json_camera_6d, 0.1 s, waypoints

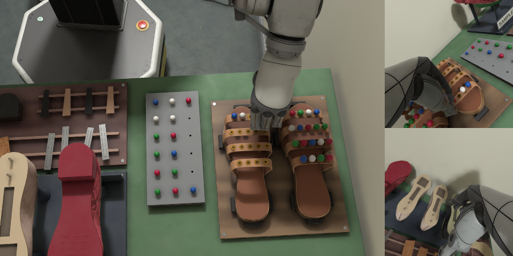R -397 -46 605, 1 36 93, -9 93 -36, 104, tips 9 -10 133, 25 112 135, 7 113 135, -11 113 131. L 126 -23 845, 0 43 90, 21 -88 42, 0, tips 18 -43 122, 20 -59 124, 7 -47 79, -11 -44 71. Base. Camera 839, -2 -37 -93
{"right": {"position": [-0.397, -0.046, 0.605], "rotation": [0.996, 0.075, -0.042, -0.085, 0.928, -0.362], "gripper": 0.104, "thumb": [0.009, -0.010, 0.133], "index": [0.025, 0.112, 0.135], "middle": [0.007, 0.113, 0.135], "ring": [-0.011, 0.113, 0.131]}, "left": {"position": [0.126, -0.023, 0.845], "rotation": [-0.978, -0.188, 0.089, 0.208, -0.882, 0.422], "gripper": 0.000, "thumb": [0.018, -0.043, 0.122], "index": [0.020, -0.059, 0.124], "middle": [0.007, -0.047, 0.079], "ring": [-0.011, -0.044, 0.071]}, "base": [0.000, 0.000, 0.000]}

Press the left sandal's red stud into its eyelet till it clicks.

{"right": {"position": [-0.398, -0.048, 0.604], "rotation": [0.996, 0.074, -0.045, -0.085, 0.927, -0.364], "gripper": 0.104, "thumb": [0.009, -0.010, 0.133], "index": [0.025, 0.112, 0.135], "middle": [0.007, 0.113, 0.135], "ring": [-0.011, 0.113, 0.131]}, "left": {"position": [0.116, -0.025, 0.844], "rotation": [-0.978, -0.187, 0.091, 0.208, -0.881, 0.424], "gripper": 0.000, "thumb": [0.018, -0.044, 0.121], "index": [0.020, -0.056, 0.123], "middle": [0.007, -0.047, 0.080], "ring": [-0.011, -0.044, 0.071]}, "base": [0.000, 0.000, 0.000]}
